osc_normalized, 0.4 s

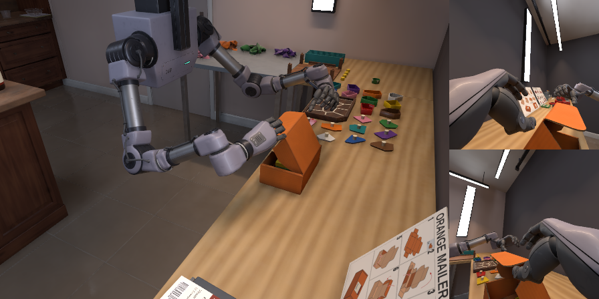R 513 -121 1049, -5 91 -41, 57 37 74, 46, tips 15 17 124, 23 78 125, 5 78 125, -14 78 122, -35 78 109. L 595 152 1052, -14 -89 -44, -61 42 -67, 47, tips 15 -16 124, 23 -78 125, 5 -78 125, -14 -78 121, -35 -78 109. Base. Camera 851 -1022 1551, -42 75 -51, 88 48 0

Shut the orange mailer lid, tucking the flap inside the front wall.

[-0.457, 0.418, -0.100, -0.199, -0.292, 0.013, 0.03, 0.000, 0.000, 0.000, 0.000, 0.000, 0.000, 0.000, 0.000, 0.000, 0.000, 0.000, 0.000, 0.000, 0.000, 0.000, 0.164, -0.444, -0.015, 0.328, -0.153, -0.160, 0.02, 0.000, 0.000, 0.000, 0.000, 0.000, 0.000, 0.000, 0.000, 0.000, 0.000, 0.000, 0.000, 0.000, 0.000, 0.000, 0.000, 0.000, 0.000]
